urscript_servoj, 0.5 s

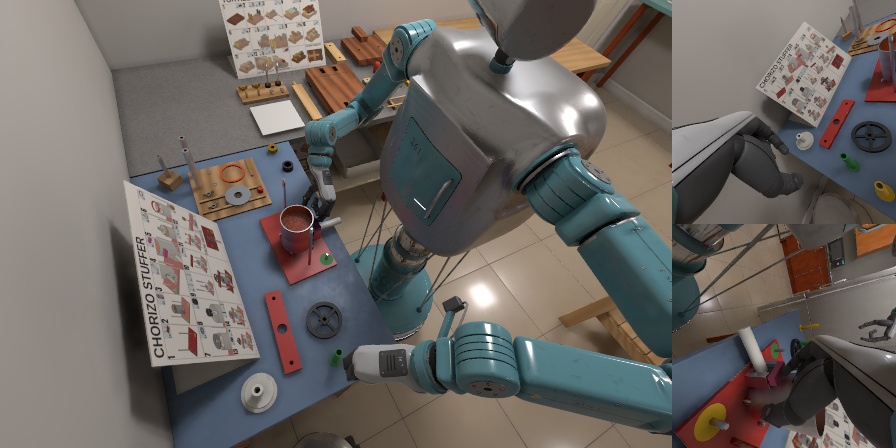R joints 0 29 -21 128 49 -70 -75, 353 -121 90, 50 6 -86, -17 99 -2, 34, tips 15 12 124, 13 79 124, 6 44 74. L joints 115 82 -114 121 80 -49 16, 444 331 262, 0 0 -100, -90 43 0, 20, tips 15 -22 124, 15 -71 125, 7 -43 74. Torso joints 349. Base. Camera 583 363 840, -31 -47 -83, -90 42 10
servoj([0.0079, 0.5141, -0.3594, 2.2297, 0.8588, -1.2131, -1.3163]) # right
rq_move(164) # right
set_thumb([0.015, 0.012, 0.124]) # right
set_index([0.013, 0.079, 0.124]) # right
set_middle([0.006, 0.044, 0.074]) # right
servoj([2.0086, 1.4367, -1.9834, 2.1048, 1.3991, -0.8578, 0.2848]) # left
rq_move(202) # left
set_thumb([0.015, -0.022, 0.124]) # left
set_index([0.015, -0.071, 0.125]) # left
set_middle([0.007, -0.043, 0.074]) # left
set_torso([0.349])
set_base([0.000, 0.000, 0.0000])

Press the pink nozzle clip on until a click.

servoj([0.0099, 0.5177, -0.3602, 2.2318, 0.8603, -1.2122, -1.3134]) # right
rq_move(158) # right
set_index([0.017, 0.083, 0.126]) # right
servoj([2.0094, 1.4349, -1.9827, 2.1025, 1.4016, -0.8587, 0.2834]) # left
rq_move(201) # left
set_middle([0.007, -0.044, 0.074]) # left
set_base([0.000, 0.000, 0.0002])
